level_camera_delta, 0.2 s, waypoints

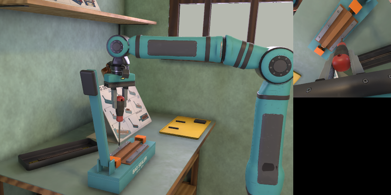R -98 252 1037, 0 100 0, -84 0 -55, 31. Camera 1305, 1 21 98, 100 -3 0

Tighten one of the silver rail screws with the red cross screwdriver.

R500499499501433501491
